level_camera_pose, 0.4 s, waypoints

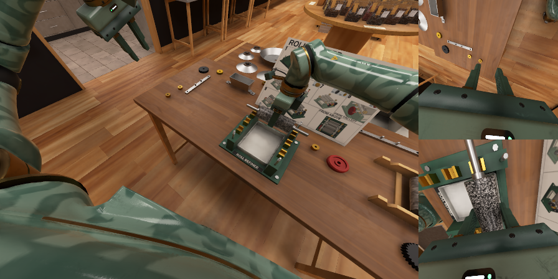R 246 383 363, -1 100 -1, 64 1 77, 50. L -195 174 426, 14 93 32, -60 34 -72, 34. Base. Camera 1318, 0 82 58, 100 0 0
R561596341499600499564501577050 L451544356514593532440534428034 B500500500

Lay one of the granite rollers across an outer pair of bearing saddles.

R561601341499600499564501577039 L451543356
